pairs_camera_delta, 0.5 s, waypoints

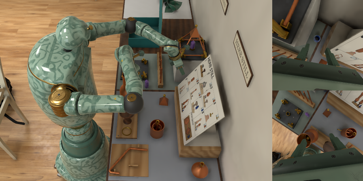R -11 -82 1548, 23 46 86, 70 53 -47, 78. L 273 -128 1716, 39 55 74, 20 73 -65, 54. Base. Camera 1400, -1 -66 -76

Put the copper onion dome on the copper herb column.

R: position x=+119 y=+133 z=-104 rotation rx=+0.8 ry=+16.0 rz=+15.4 grip=-32 | L: position x=+0 y=+0 z=+0 | base forward=+0 left=+0 turn_left=+0.0
